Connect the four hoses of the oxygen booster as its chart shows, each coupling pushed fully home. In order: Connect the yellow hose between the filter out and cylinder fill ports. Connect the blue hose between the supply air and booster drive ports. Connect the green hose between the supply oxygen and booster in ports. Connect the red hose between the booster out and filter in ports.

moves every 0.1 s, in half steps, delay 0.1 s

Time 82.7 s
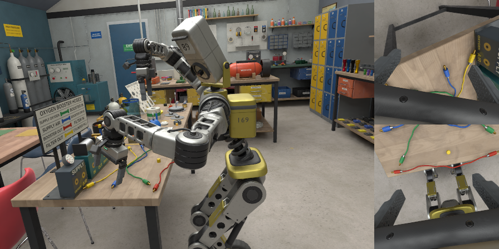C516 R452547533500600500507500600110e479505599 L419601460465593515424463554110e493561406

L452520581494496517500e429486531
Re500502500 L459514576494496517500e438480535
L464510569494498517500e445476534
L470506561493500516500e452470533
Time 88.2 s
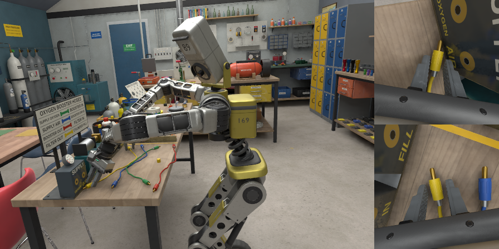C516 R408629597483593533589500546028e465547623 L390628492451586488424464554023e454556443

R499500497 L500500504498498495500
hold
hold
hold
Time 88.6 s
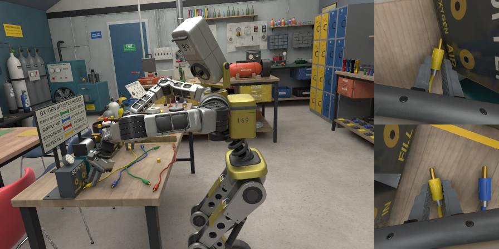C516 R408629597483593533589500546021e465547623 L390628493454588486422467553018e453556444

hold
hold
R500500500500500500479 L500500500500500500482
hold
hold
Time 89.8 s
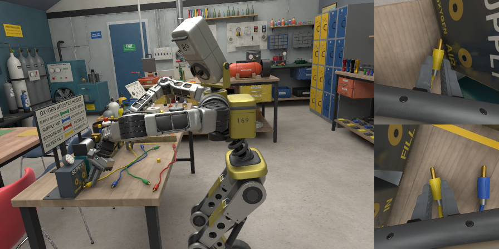C516 R409627596482593533588500548015e466546623 L391626493454588486423468555014e454555444

R504430500499478502500 L524432548499524497500
R500436509497474501500 L524438568497528497500
R496452518497472503500 L524452588495532496500
R496466523497468503500 L524466601495536496500
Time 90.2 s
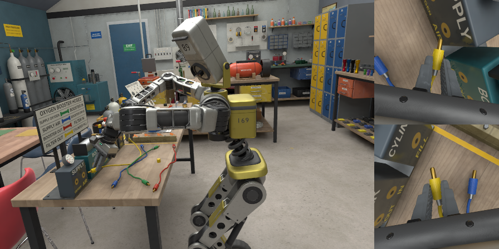C516 R409612596475593528578503563015e473538630 L396611505454588494434470569014e453547447

R497478525498466504500 L525476604497536497500e482480562
R497484525497464503500 L524480606497536497500e483486565
R496494523497464503500 L519490608496538498500e484496569
R496502518497466503500 L514502608496538498500
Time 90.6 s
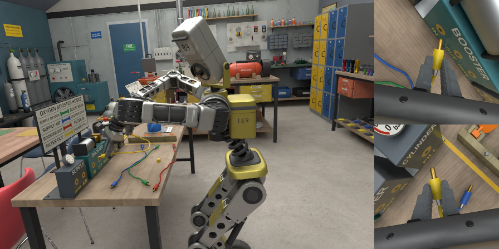C516 R409608601467593518559506580015e480539638 L401606528456590503454474585014e449544461

R499510517497466503500 L510510608495538498500
R499512517495466502500 L508512607495538498500
R497516516495464502500 L506514606496538498500
R496518514495464502500 L505518599496536500500
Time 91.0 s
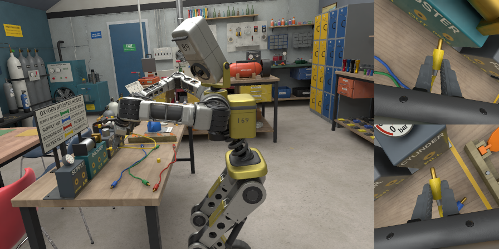C516 R408610605462592506537509592015e486543645 L403608551460591512480479596014e447548479

R494524513496466500500 L503524585496534500500
R491528511497470501500 L504528568496532500500
R490526507497476501500 L502524545497526501500
R494520504497484501500 L500518524499518502500
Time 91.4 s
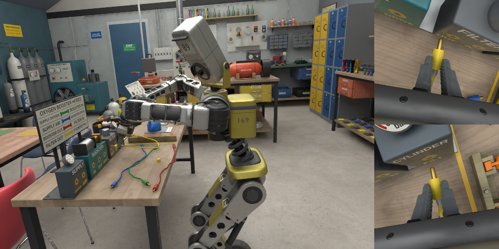C516 R407615607461592494514512598015e488547647 L404614567464591518503482598014e448553491

R497510501e498502499 L499510511
R499502502500498500500e499492497 L499504502
R500498500e497492497
Re498500499
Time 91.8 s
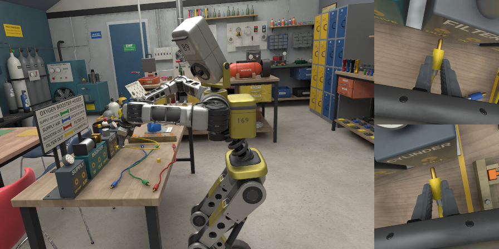C516 R406617608461592491509513599015e488547647 L404615570464591520509483598014e448554492

hold
hold
R491500500 L493500501499500497500
R485500500 L486500502500500496500
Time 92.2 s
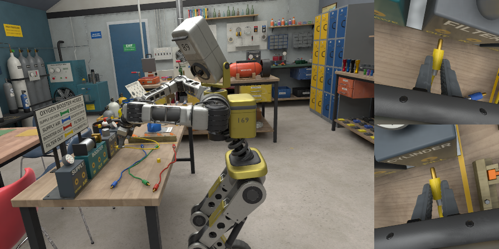C516 R406617608461592491509513599015e487547647 L404615569464591520509483598014e449554492

R480500500 L484500501
R482500501 L484500501
R482500501 L484500501
R479500502 L479500502
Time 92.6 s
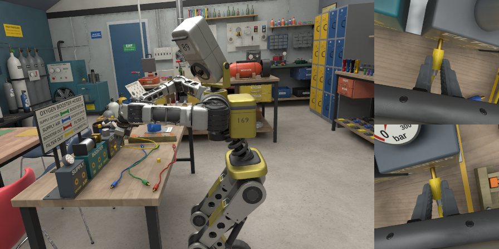C516 R402617608461592491509513599015e485547645 L401615570466592520509482598014e449555494

R476498504501500503500 L475498502499500502500
R467498505 L468498503500500504500
R463498505501502507500 L462498502501500507500
R460498506500502509500 L459498503502500510500
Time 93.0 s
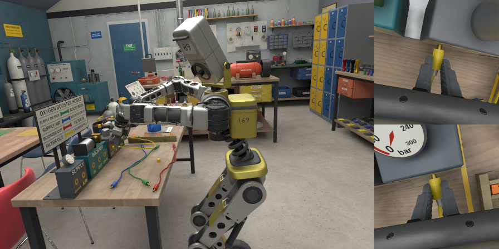C516 R400617608463592491509513599015e483548643 L398615570467593519509483598014e450557497

R453498507499502511500 L452498504503498512500
R448498507 L447496505
hold
R455498506500502513500 L449498505
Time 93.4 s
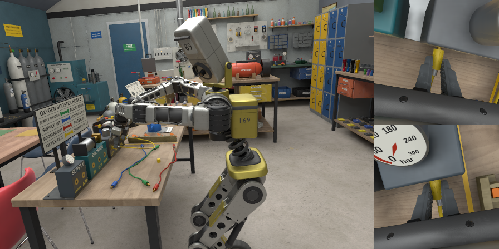C516 R399617608463592492509513599015e481549642 L397615570468593517508485598014e451557499

hold
hold
R480498504498500508500 L479498502507500510500
R502500501498500504500 L503500499506500507500
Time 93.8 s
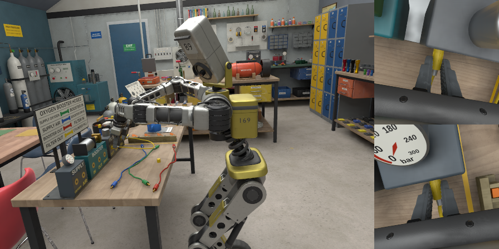C516 R399617608462592492509512599015e482548643 L397615570467593517508485598014e450557498

R506500501 L507500499503500503500
hold
hold
R500500500500500500515 L500500500500500500516
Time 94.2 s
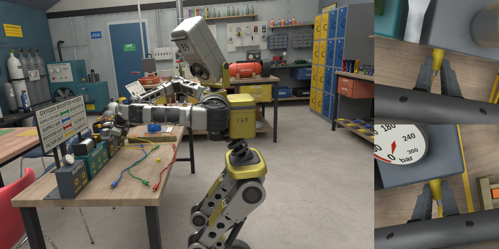C516 R399617608461592491509513599015e483548644 L397615570466592519509483598014e449556496

R497498501 L498498499
R502488501500504500500 L501484498500496500500
R507476499500508500500 L508470497500492500500
R516460499500512500500 L517456488498482499500
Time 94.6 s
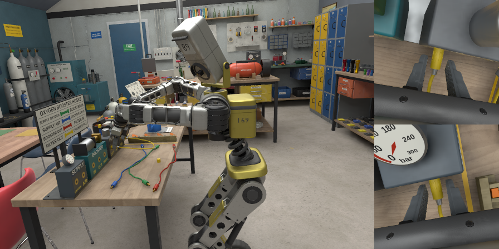C516 R399615608461592492511513599030e483547644 L397613570465592519507482598030e449554496

R521452497500518500500e513468501 L521452474498474499500
R523462493503522499500e511472501 L519464458497468501500
R526478487503526499500e505478498 L519482445496464500500
R526490487503528499500 L514496436495462498500
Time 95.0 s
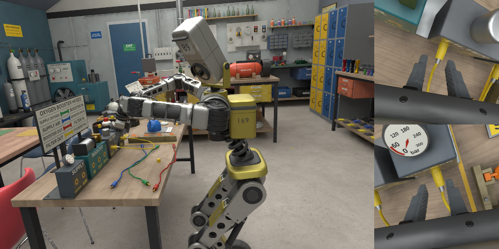C516 R404607607461592498524512596030e486542644 L401605563462592510488484598030e449547490

R526496487504530500500 L515500434495462498500
R526500487505530498500 L515500434496462498500
R526502486503530497500 L515500434496462500500
R526502486503528497500 L513502433495462498500
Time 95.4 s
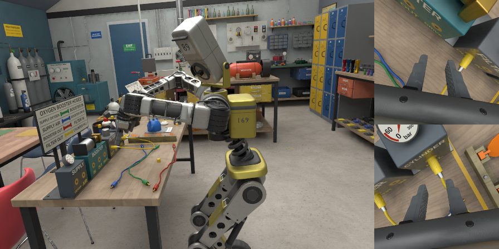C516 R408606605462592508542510590030e485539643 L404605551462592499464487592030e448545484

R526500487503528497500 L513502433495462498500
R524500487503530497500 L515502434495460498500
R524502487501530498500 L514504436495460498500
R523504488501530498500 L513506438497462497500
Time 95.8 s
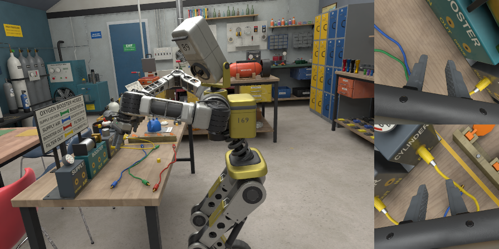C516 R414607602466592518560507579030e483537640 L407605537465592485439490579030e448543478

R523506488502530496500 L514508440497462497500
R522508486503528497500 L513510442497462497500
R521508488503528497500e483492479 L511510441497462497500
R522508490502530496500e485490480 L512510440497462497500
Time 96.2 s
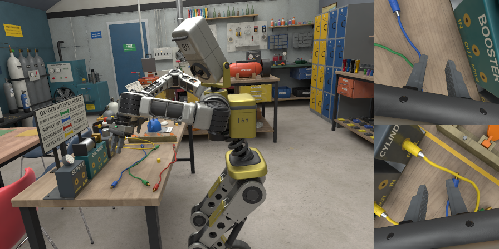C516 R419608599473592527578504563030e478536636 L410607523474593473417494556030e449543470

R523506488501530498500 L514510440497462497500
R523508488501530498500 L513510442498462495500
R523508488502528496500 L513510442498462495500e504500471
R520506489502528496500 L512510444497462497500
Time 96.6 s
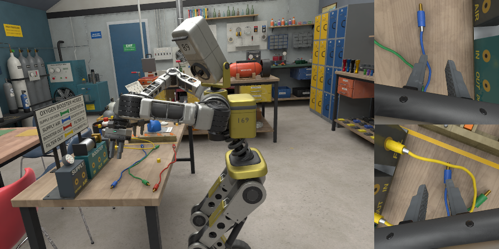C516 R424610596482593533590502544030e475535632 L413609510486593466405497531030e449543463

R518506489502526496500 L513508449497466497500
R514506493501520498500 L509508460499474497500
R509504495499512497500 L505506474499484497500
R505502498498506499500 L503502488501492498500
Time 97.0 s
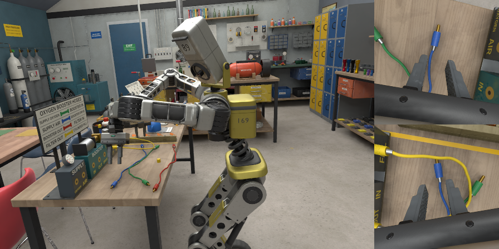C516 R427611595489593536596500529030e473535630 L415611501495593463401499510030e450544459

R503500499500502500500
L500500500500500500500
hold
R499502502
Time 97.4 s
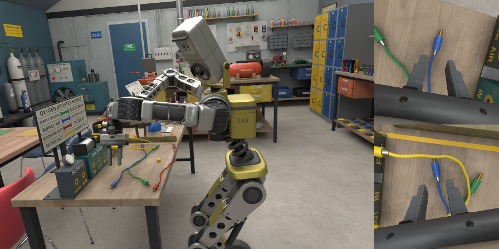C516 R428611594490593536596500527030e473535629 L416611499497593463400500507030e450544458

R498510504 L500508496500502500500
R497520507 L499520488500506500500
R495536515500502500500 L498538481500510500500
R494550522 L497550477500510500500
